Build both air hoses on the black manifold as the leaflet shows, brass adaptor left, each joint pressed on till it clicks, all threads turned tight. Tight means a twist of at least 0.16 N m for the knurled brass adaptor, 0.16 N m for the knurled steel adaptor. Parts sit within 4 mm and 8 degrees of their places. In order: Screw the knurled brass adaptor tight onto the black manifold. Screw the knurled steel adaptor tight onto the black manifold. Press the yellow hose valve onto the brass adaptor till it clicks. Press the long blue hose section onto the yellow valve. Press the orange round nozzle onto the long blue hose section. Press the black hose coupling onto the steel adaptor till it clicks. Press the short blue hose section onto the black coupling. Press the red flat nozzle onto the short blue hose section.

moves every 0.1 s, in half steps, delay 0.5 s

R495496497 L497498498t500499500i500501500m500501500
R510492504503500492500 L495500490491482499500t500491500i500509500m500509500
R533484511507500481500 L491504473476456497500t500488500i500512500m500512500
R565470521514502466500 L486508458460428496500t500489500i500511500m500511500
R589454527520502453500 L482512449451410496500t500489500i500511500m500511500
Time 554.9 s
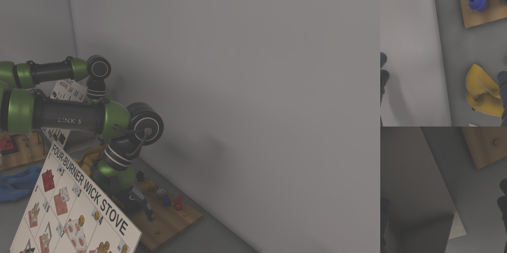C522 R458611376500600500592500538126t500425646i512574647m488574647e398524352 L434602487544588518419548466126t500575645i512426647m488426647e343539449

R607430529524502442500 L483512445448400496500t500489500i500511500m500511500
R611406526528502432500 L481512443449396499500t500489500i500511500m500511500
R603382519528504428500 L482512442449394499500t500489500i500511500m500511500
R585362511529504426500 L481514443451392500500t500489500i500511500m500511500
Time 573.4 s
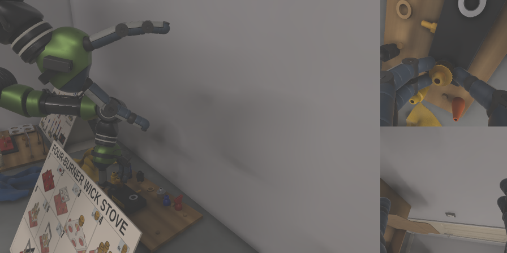C522 R483525353597524510524403503126t500425646i512574647m488574647e371554342 L441627440516597520442525423020t500518645i512482646m488481646e358552446

L500498511504654501500
L502498511502654501500
L505498510502654501500
L505498508502654501500
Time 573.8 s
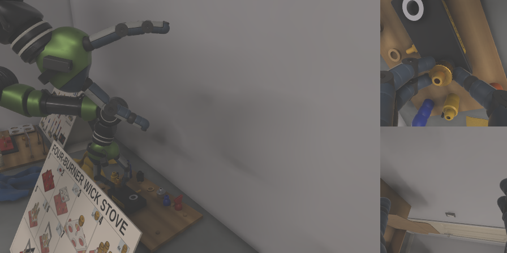C522 R483525353597524510524403503126t500425646i512574647m488574647e371554342 L441627440525597502404525489020t500518645i512482646m488481646e359551445

L506498506503654499500
L507498505503654499500
L506498502503654499500
L507498498503654499500
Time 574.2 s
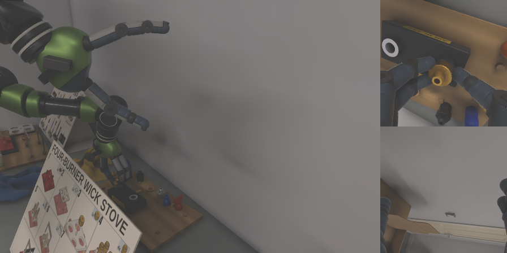C522 R483525353597524510524403503126t500425646i512574647m488574647e371554342 L441627441521597486420525555020t500518645i512482646m488481646e359551445

L505498498503654499500
L506498496501654498500
L504498495501654498500
L503498492499646497500
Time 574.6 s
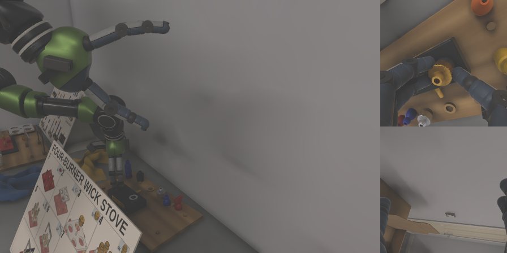C522 R483525353597524510524403503126t500425646i512574647m488574647e371554342 L442627442501597475494525597020t500518645i512481646m488480646e357552445

L502498494501608498500
L499498497499564497500
hold
L498498499
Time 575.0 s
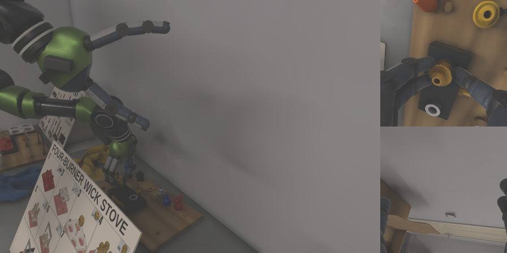C522 R483525353597524510524403503126t500425646i512574647m488574647e371554342 L442627442484597481559525577020t500518645i512481646m488480646e355552445

L498498499500504500500
hold
hold
L498498499500498494500t500491497i500506499m500508498
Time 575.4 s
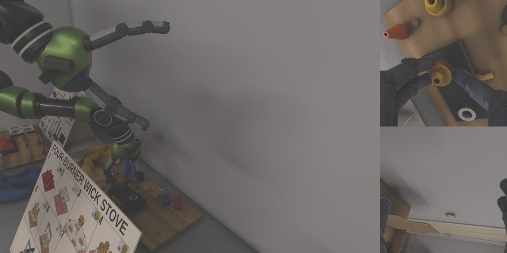C522 R483525353597524510524403503126t500425646i512574647m488574647e371554342 L443627441476597496595524517020t500518645i512481646m488480646e354553445

L496498501500494489500t500497499i500502499m500503499
L496496501504480484500t500501500i500499500m500499500
L493498502505462485500t500502500i500498500m500498500
L493498502512428485500t500503500i500496500m500497500
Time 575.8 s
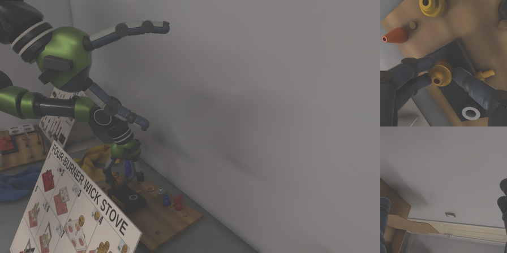C522 R483525353597524510524403503126t500425646i512574647m488574647e371554342 L443627441476597497596524512020t500518645i512481646m488480646e354553445

L493498502516396486500t500504500i500495500m500496500
L493498502516370486500t500507500
L495498502516354486500m500498500
L497498503514348486500t500503500
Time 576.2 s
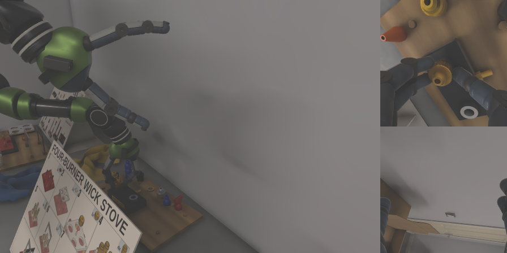C522 R483525353597524510524403503126t500425646i512574647m488574647e371554342 L443627441481598497597519518023t500519645i512480646m488479647e351554445

L497496503512344485500
L495496502507344486500
L495496502505342487500
L493498502498342487500
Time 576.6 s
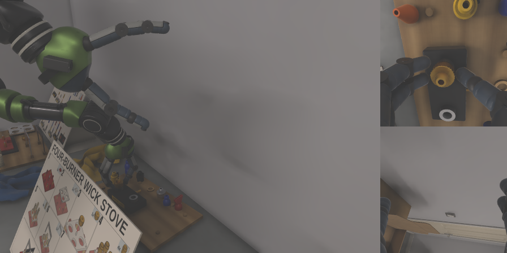C522 R483525353597524510524403503126t500425646i512574647m488574647e371554342 L442627441489599496575511565032t500525646i512476646m488475647e349555444

L493498502496344488500
L491498501490344488500
L491498501485344488500
L492498499481344489500
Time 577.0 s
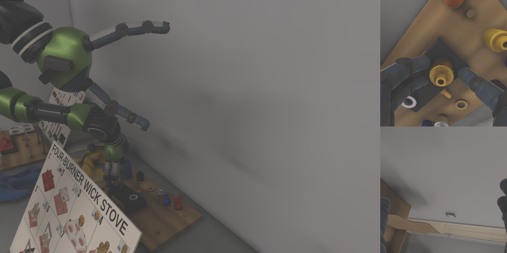C522 R483525353597524510524403503126t500425646i512574647m488574647e371554342 L442627441501600496505504600034t500527646i512475646m488475647e356552441

L494498500479346488500
L496496499478346496500
L497496497478346507500
L499496497479344516500
